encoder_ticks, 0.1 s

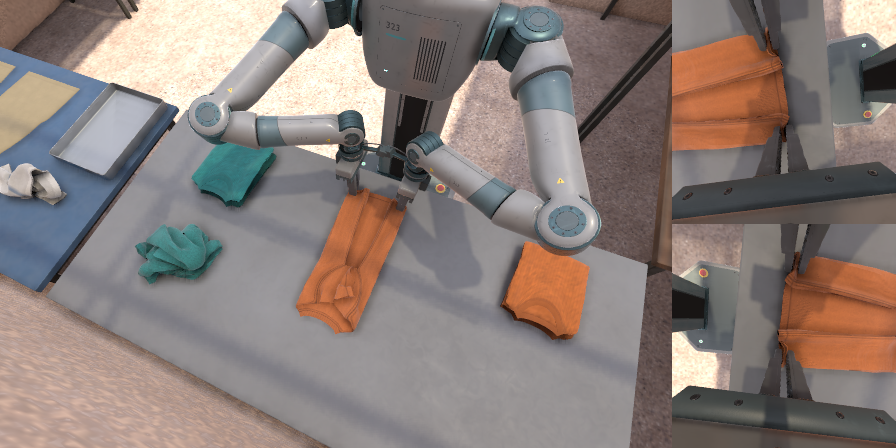R joints 78 26 -107 140 59 -84 28, 362 -68 15, 10 7 -99, 99 -1 10, 9. L joints 82 28 -112 142 57 -80 29, 359 87 15, 11 -7 -99, -99 0 -11, 10. Torso joints 693. Base. Camera 863 145 979, -35 -21 -91, -39 92 -6
2936,2339,835,3643,2721,1090,2370,9,2984,2362,773,3667,2702,1143,2383,10,693,0,0,2048

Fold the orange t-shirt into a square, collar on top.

2936,2340,835,3637,2722,1093,2363,8,2985,2364,772,3659,2706,1148,2373,7,692,0,0,2048
